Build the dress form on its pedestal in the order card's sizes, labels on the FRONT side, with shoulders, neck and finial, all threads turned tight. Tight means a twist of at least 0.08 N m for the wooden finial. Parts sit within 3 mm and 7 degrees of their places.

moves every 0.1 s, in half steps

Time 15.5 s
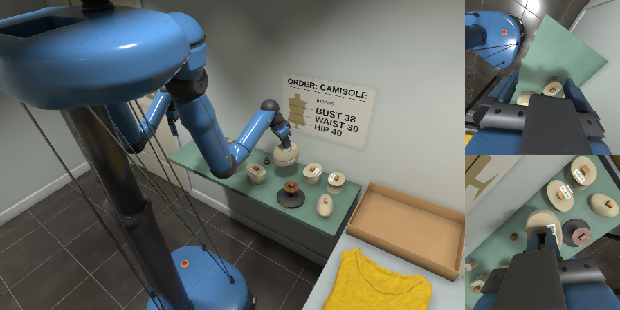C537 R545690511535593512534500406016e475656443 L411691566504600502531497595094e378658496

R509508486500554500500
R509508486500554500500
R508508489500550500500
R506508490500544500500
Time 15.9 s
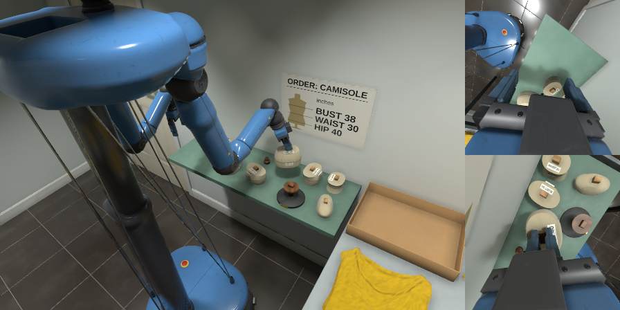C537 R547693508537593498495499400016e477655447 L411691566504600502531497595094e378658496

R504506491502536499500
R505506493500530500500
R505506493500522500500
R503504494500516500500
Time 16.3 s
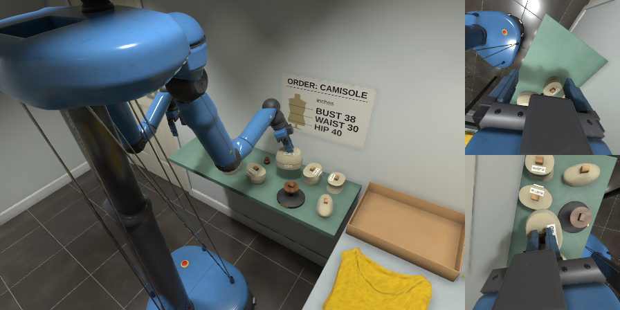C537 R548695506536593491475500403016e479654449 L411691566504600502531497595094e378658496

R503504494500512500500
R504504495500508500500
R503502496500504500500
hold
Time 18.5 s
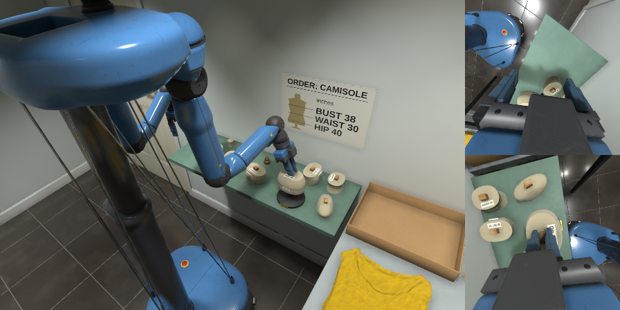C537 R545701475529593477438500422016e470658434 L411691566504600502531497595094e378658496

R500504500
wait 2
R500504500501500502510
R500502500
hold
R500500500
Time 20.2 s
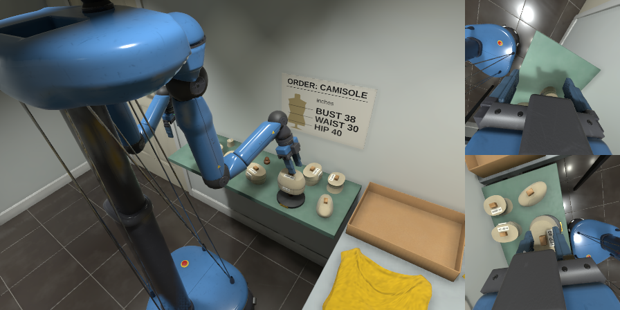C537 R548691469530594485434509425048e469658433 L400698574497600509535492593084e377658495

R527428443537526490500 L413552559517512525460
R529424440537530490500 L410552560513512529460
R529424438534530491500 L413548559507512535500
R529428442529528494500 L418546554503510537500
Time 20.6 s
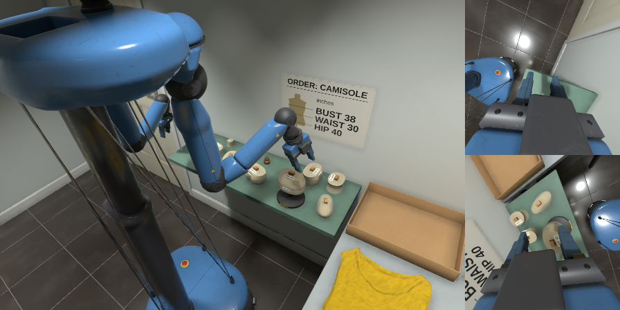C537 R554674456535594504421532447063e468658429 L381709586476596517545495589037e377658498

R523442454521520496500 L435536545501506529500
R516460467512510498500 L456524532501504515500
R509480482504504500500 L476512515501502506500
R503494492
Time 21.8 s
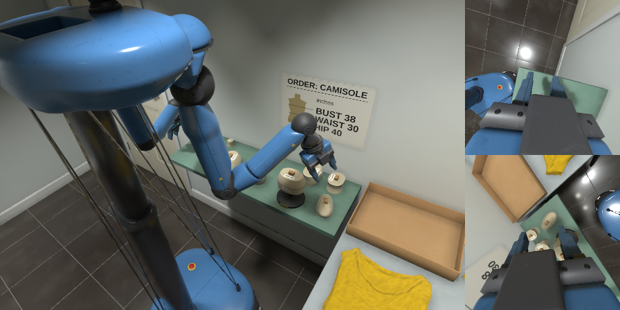C537 R567666428537593505414536464063e479658418 L397715587469593520556500583037e391658498

B497452448
B496450445
B496450444
B496452447
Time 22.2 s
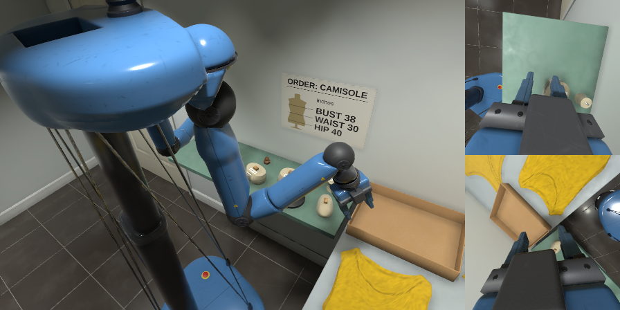C537 R579667385537593499409536479063e490658391 L438714570473593526569500573037e416658485

B497457453
R496498502 B498463460
B499472469
B499482480
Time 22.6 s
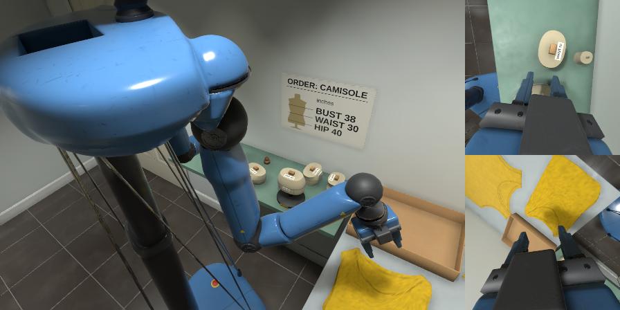C537 R583667356537593495407536489063e495658370 L463713556475592529576500565037e434658473

hold
hold
hold
hold
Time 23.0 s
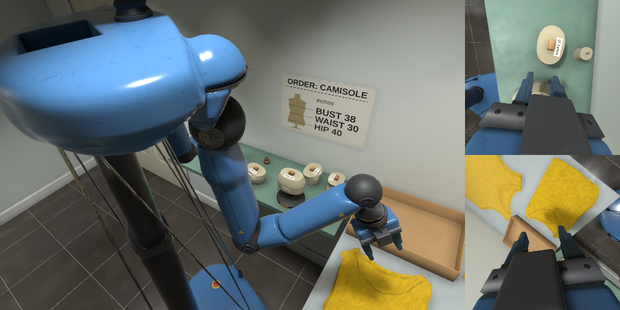C537 R582666356537593494407536490063e495658368 L464714556476593529577500564037e435658471

hold
hold
hold
hold
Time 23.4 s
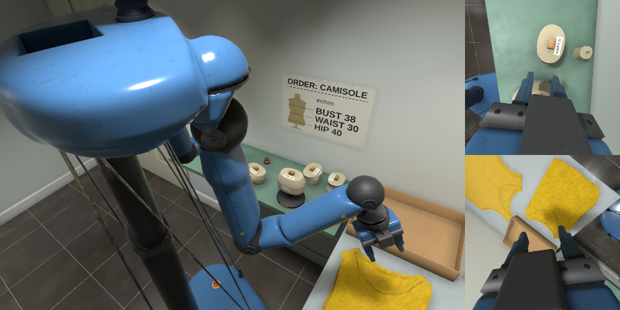C537 R583667355537593495407536490063e495658368 L465714555476593529577500564037e435658471

hold
hold
L485508523
L474514545
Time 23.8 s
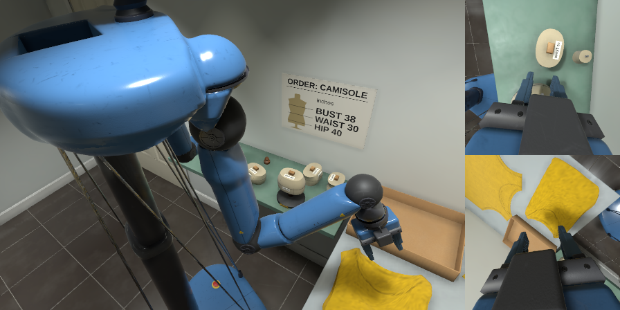C537 R582667356537593495407536490063e495658368 L462715559476593529577500564037e436657472

L464520561
L459524569
L466526556
L478522536
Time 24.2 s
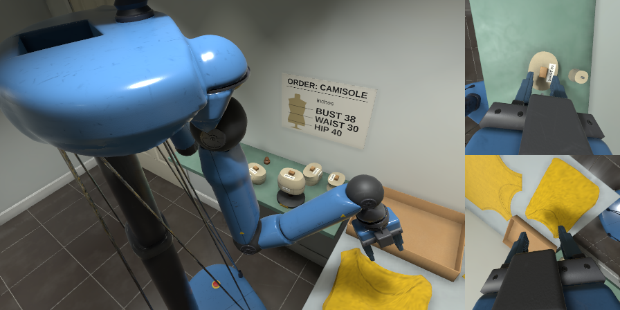C537 R582667355537593495407536490063e495658368 L454721572476593528577500564037e438656481

L489512517
hold
hold
hold
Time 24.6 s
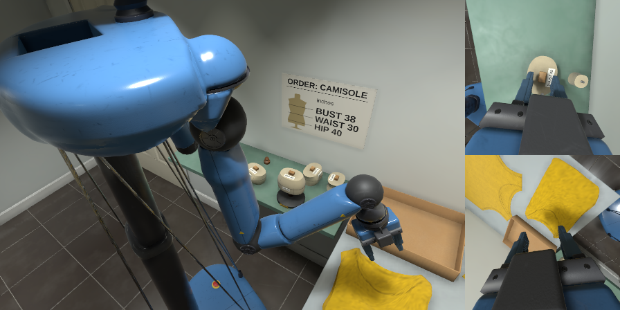C537 R582667355537593495407536490063e495658368 L453721573476593529577500564037e438655483

L500500500
hold
hold
hold
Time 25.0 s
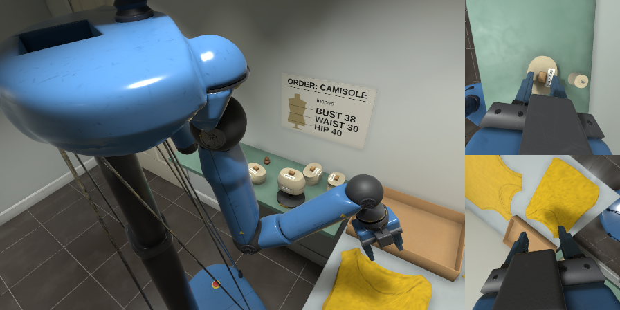C537 R582667355537593495407536490063e495658368 L453722573476593529577500564037e438655483

L497510504
L495522507500502500500
L495524507
L497520506
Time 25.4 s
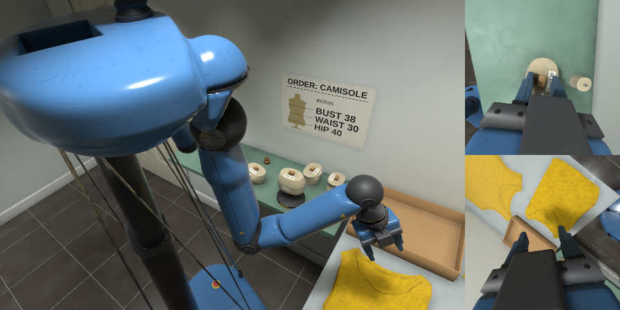C537 R582667355537593495407536490063e495658368 L452726574476593529577500563037e438655484

L497512504
hold
hold
L500498500500500500469
hold
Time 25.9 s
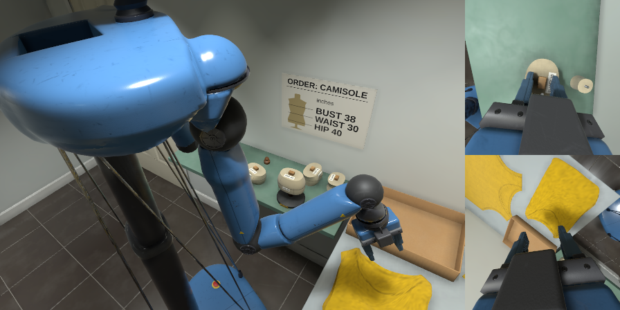C537 R582667355537593495407536490063e495658368 L452727575476593529577500563037e438655485

hold
hold
hold
hold
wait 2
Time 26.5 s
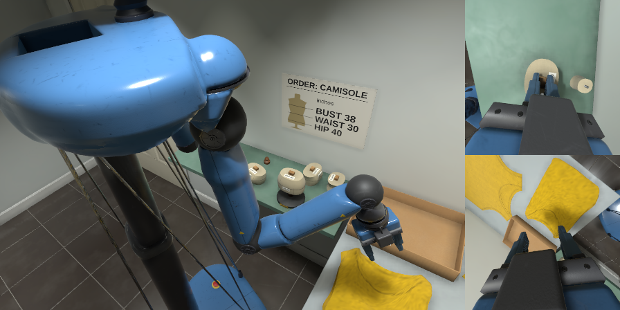C537 R582667355537593495407536490063e495658368 L452727575476593529577500563015e438655485

L500472500
L504440498500502500500
L514414488500516500500
L528404476500530500500
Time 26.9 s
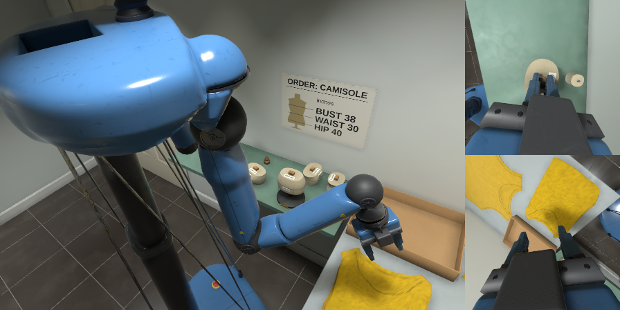C537 R582667356537593494407536490063e495658368 L454715574478593530581500559015e437656482

L542420467500542500500
L550444463498552501500
L556462460499556503500
L557474459500556500500
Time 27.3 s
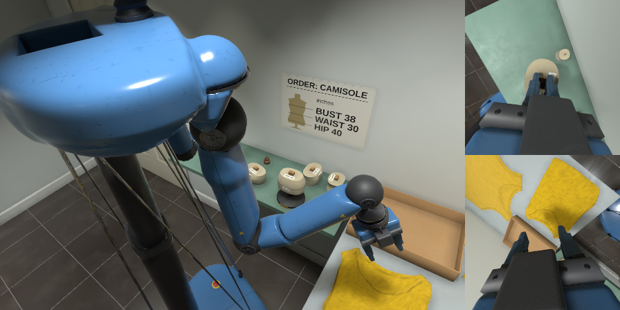C537 R582667355537593495407536490063e495658368 L464701566490593536597500526015e435657474

L558482456500556500500
L560486455500556500500
L561486453500556500500
L560488451499556498500
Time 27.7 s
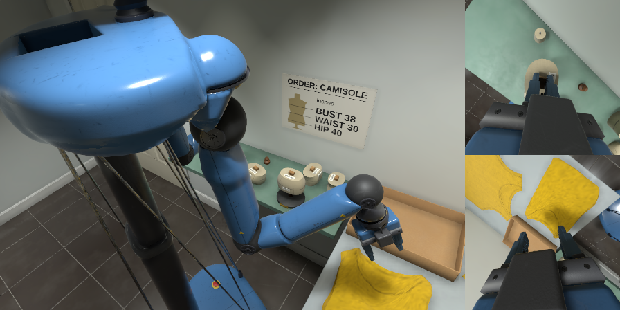C537 R582667355537593495407536490063e495658368 L478698556505593537599501484015e433658468

L561488453499556498500
L561488453500556500500
L559486453500556500500
L558488452499556498500
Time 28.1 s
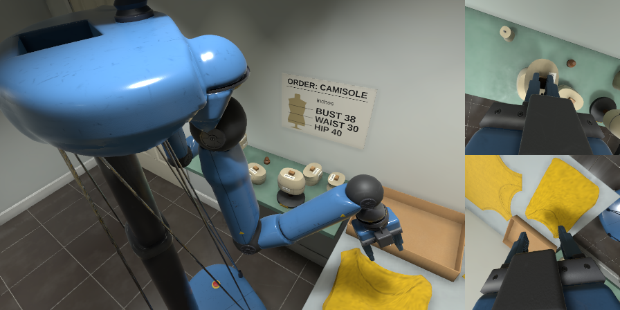C537 R582667355537593495407536490063e495658368 L491695546520593532583501444015e432658465

L559488449499556498500
L559486449498556501500
L557486450498554501500
L557488450500554500500
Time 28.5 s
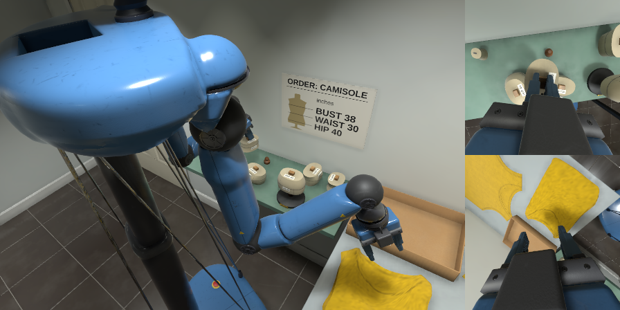C537 R582667355537593495407536490063e495658368 L505692535531593520552500415015e434658467

L557488450499556498500
L556486448499556498500
L555486449500554500500
L555488449500556500500
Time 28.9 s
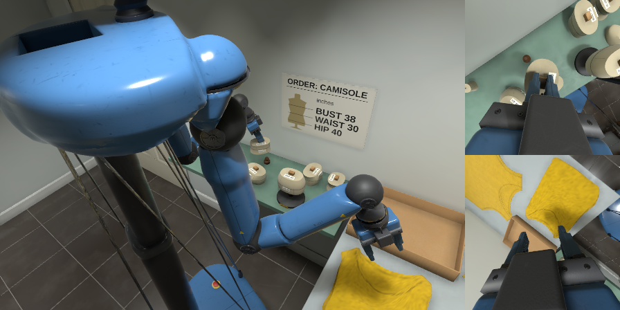C537 R582667355537593495407536490063e495658368 L517690524537593505512501401015e439657470

L555488449500556500500
L555486449500556500500
L554486447498554501500
L552486448497554499500
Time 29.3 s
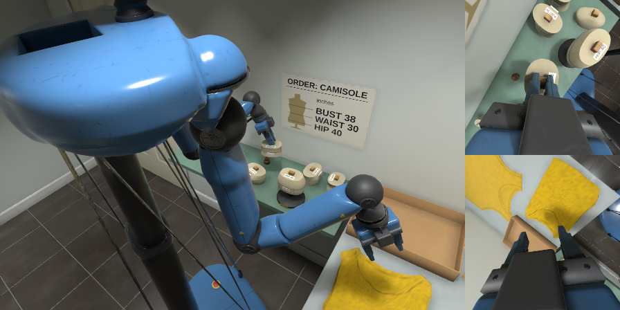C537 R582667355537593495407536490063e495658368 L530687513535593489469500405015e447656474

L553486450499548498500
L553486450500540500500
L545488456500528500500
L536490465500516500500
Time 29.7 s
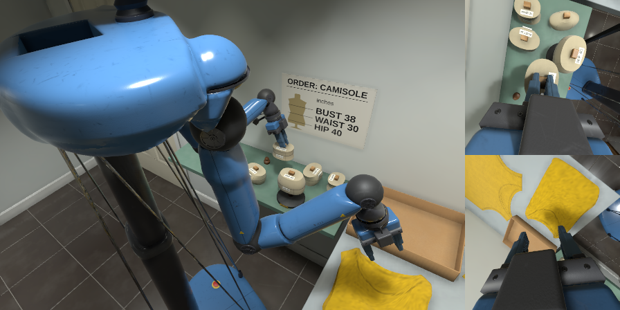C537 R582667355537593495407536490063e495658368 L541685502530593479442500419015e457653477

L526492477500508500500
L519492484499504498500
L514494488499502498500
L509498491
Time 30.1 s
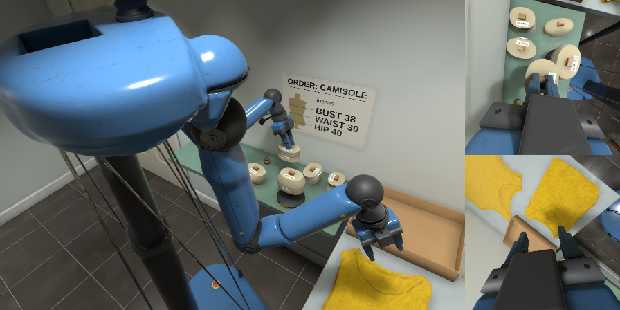C537 R582667355537593495407536490063e495658368 L546683498530593477438500421015e460651477

L504498495
hold
hold
hold
hold
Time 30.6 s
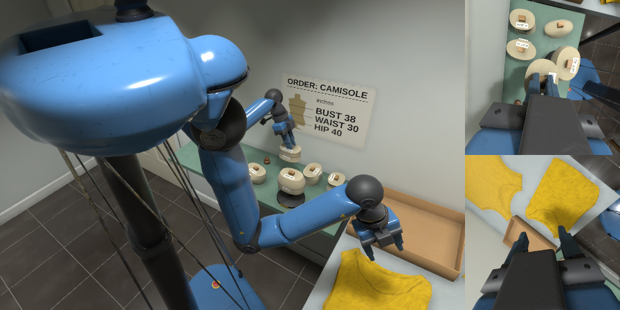C537 R582667355537593495407536490063e495658368 L547683498530593477438500421015e461651477

L497498472
L494496445
L491496426
L491494421500502500500
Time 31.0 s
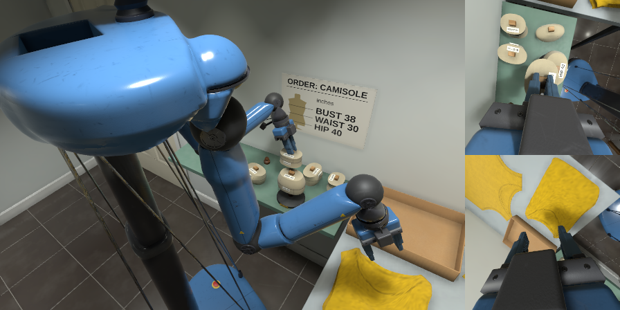C537 R582667355537593495407536490063e495658368 L546683485530593477438500421015e458653473

L492498432
L494502449
L495508469
L497514486
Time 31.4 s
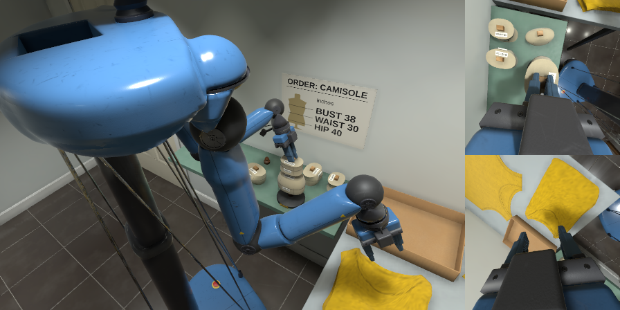C537 R582667355537593495407536490063e495658368 L545684475529593477438500422015e455654469

L499520494
L501522497
L499520498
L500516500
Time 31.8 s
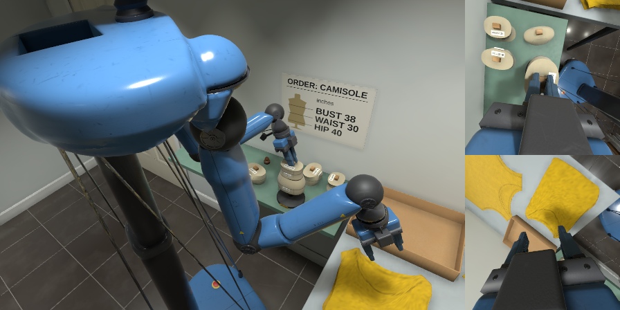C537 R582667355537593495407536490063e495658368 L545689475529593477438500422015e453655468

L500510500
hold
hold
L498500501500500500510
hold
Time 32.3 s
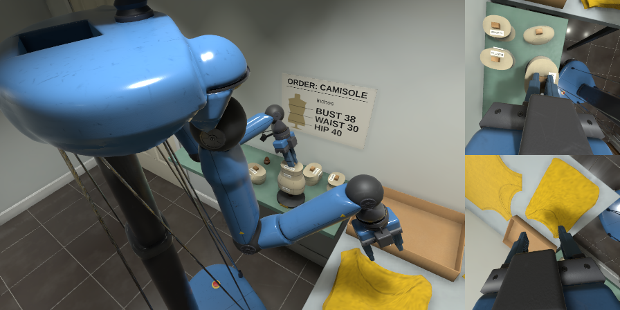C537 R582667355537593495407536490063e495658368 L545689475529593477438500422015e453655468

L500500500
hold
hold
hold
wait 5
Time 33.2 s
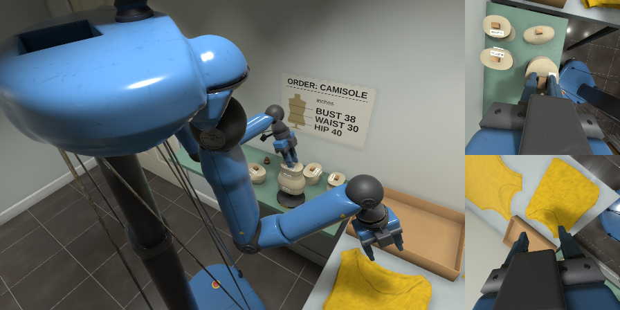C537 R582667355537593495407536490063e495658368 L545689475529593477438500422025e453655468

L486484512501498502520
L471470526503494501500
L454480546507476501500
L441498560510458502500
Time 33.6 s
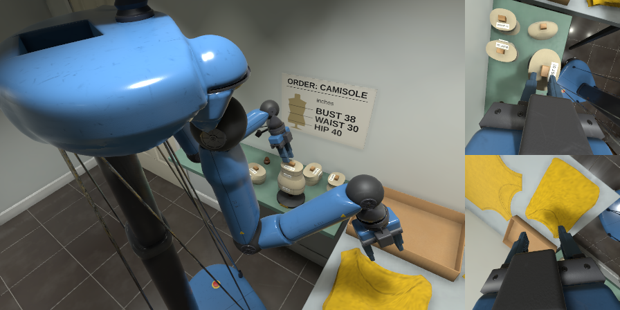C537 R582667355537593495407536490063e495658368 L539685481531593482445502417027e449656468

L437510562510450502500
L443522559509446500500
L445534555506444499500
L448542552503444496500
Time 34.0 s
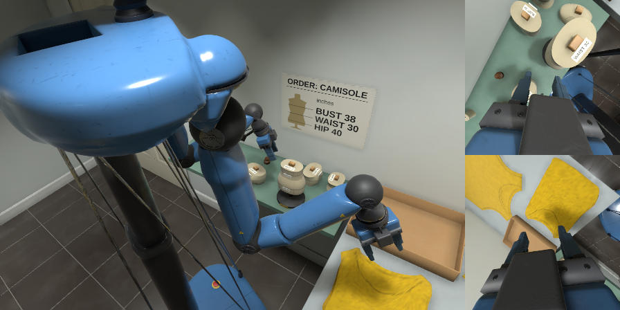C537 R582667355537593495407536490063e495658368 L526690493534594501482507402045e435658464

L452548550500446496500
L453552549497446495500
L454554546497446490500
L455558544498446488500
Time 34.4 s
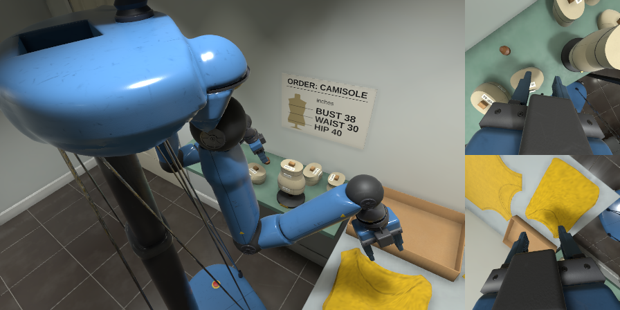C537 R582667355537593495407536490063e495658368 L515701504536592514524505403045e424658459

L457560543499448485500
L461560538499452485500
L474554527501468488500
L486546516502484495500
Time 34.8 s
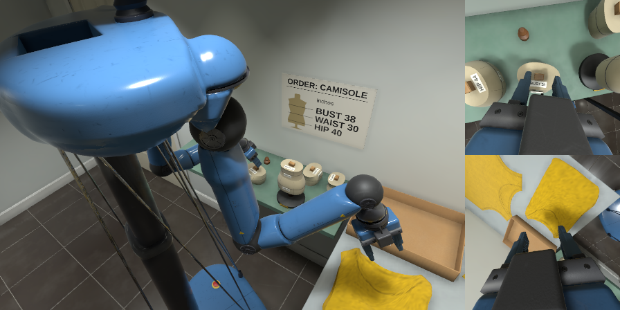C537 R582667355537593495407536490063e495658368 L507714512539589525555500416045e417657454

L492526506
L498508501
hold
hold
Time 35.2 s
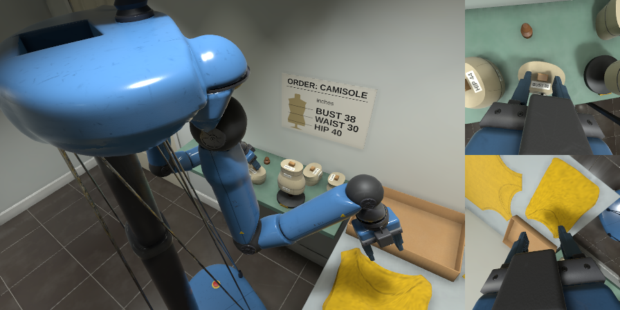C537 R582667355537593495407536490063e495658368 L506718513538588527557500418045e417657454

L500498500
hold
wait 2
L506510503499500498500
L512520505
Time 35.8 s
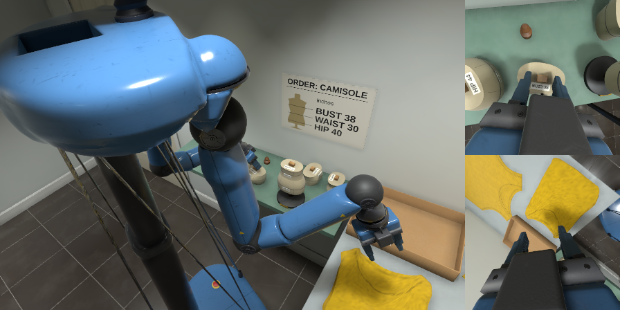C537 R582667355537593495407536490063e495658368 L507719513539588526557500418045e418657454

L512522505
L509518504
L505510504
L501502502
